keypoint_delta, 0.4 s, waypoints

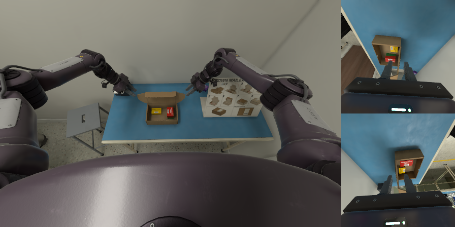R 111 581 475, -54 84 -4, 2 -3 -100, 32. L -236 580 468, 54 84 -1, -2 2 100, 31. Base. Camera 796, 0 88 48, 100 0 0

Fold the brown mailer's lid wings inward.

R471540503499498507500503507 L524541503500498508500501508 B500500500
